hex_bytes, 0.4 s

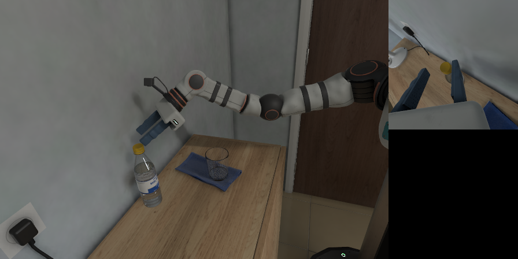R -191 309 596, -81 51 -30, -34 1 94, 58. Camera 556, -6 48 88, 99 12 0

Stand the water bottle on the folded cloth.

73E7E797F7FA7FD7F6640
